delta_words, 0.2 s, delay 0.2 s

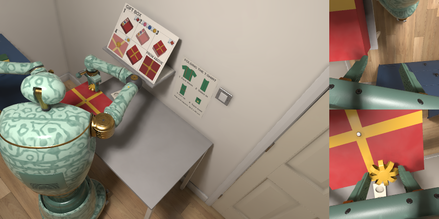R -271 1167 1085, -1 100 1, -73 -1 68, 61. L -520 1148 949, 0 100 0, -87 0 -49, 70. Base. Camera 2097, 13 77 63, 99 -16 0

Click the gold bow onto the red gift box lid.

R left 15 near 47 tipnear 1 close 3 L right 0 B500500500
